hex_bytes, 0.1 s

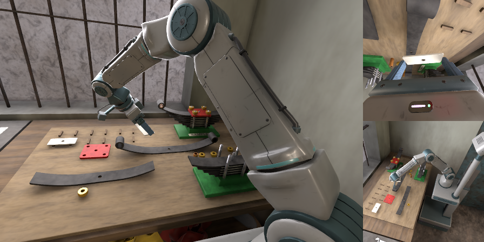R -113 339 619, 48 81 34, -57 -1 82, 97. Base. Camera 462, 5 44 90, 99 -11 0

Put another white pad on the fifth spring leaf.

79477682788C8098B9277800800800
